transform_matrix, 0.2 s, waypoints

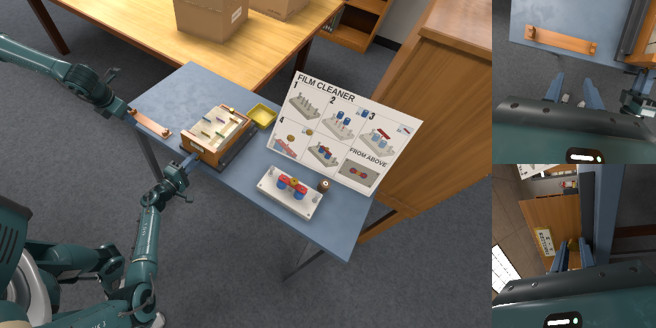R 560 80 37, 96 28 0, 3 -13 -99, 21. L 448 286 142, 31 9 -95, 26 -97 -1, 37. Base. Camera 330 -379 771, 41 37 -83, 75 -66 7
right matrix: 0.279 0.032 0.960 0.560 -0.952 -0.126 0.280 0.080 0.130 -0.992 -0.004 0.037; gripper: 0.021
left matrix: 0.915 0.261 0.308 0.448 0.245 -0.965 0.089 0.286 0.320 -0.005 -0.947 0.142; gripper: 0.037
base: 0.000 0.000 0.000

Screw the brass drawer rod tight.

right matrix: 0.249 -0.101 0.963 0.560 -0.898 0.348 0.268 0.077 -0.363 -0.932 -0.004 0.037; gripper: 0.000
left matrix: 0.915 0.261 0.309 0.447 0.245 -0.965 0.090 0.286 0.322 -0.007 -0.947 0.142
base: 0.000 0.000 0.001
